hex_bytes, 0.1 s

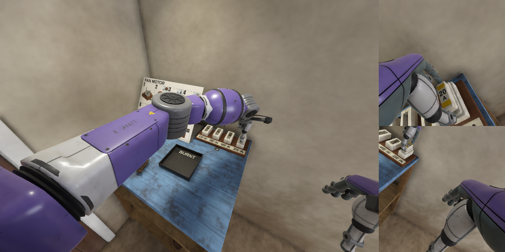R 312 303 113, 0 100 0, 52 0 85, 96, tips 15 -12 123, 21 106 124, 4 106 125, -13 107 122. L 268 394 495, 0 100 -1, -49 -1 -87, 44, tips 16 -6 124, 15 -87 126, 6 -43 67, -10 -41 60. Base. Head 31 35. Camera 1286, 0 57 82, 100 0 0

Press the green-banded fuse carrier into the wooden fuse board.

8008008008008008000008008008008008008008008008008008008007FF8007E58008008008A38008008008008008008008048108007F980C800800800800800
